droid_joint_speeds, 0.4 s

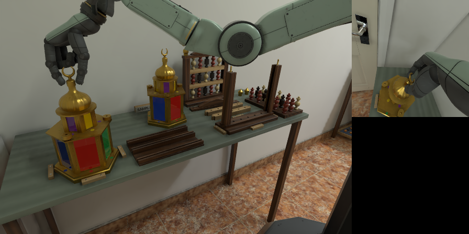R joints 21 59 61 13 -84 -1, 853 -211 274, 4 19 -98, 97 -23 0, 12, tips 16 33 148, 26 76 150, 8 54 84, -13 50 75. Torso joints 579. Base. Camera 679 383 423, -16 -89 -43, -98 19 -1

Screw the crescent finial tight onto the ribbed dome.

[0.00, 0.00, 0.00, 0.00, 0.00, 0.00, 1.00, -0.002, 0.030, -0.001, 0.004, -0.032, -0.004, 0.000, 0.000, 0.000, 0.000, 0.000, 0.000, 0.000, 0.000, 0.000, 0.000]
